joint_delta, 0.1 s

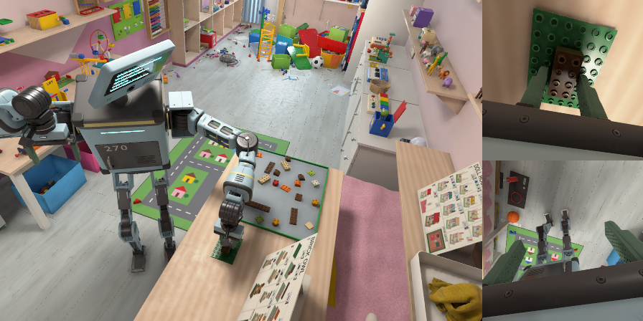R joints 141 34 -77 97 -58 115 -108, 400 -164 424, 0 0 -100, 0 -100 0, 110. L joints 106 54 -102 83 89 -75 -3, 539 386 25, -1 1 -100, -53 -85 0, 40. Torso joints 457. Base. Camera 1216 213 1081, -73 21 -65, 21 97 8

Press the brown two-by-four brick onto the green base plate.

L499498501497502498498505 B500500500
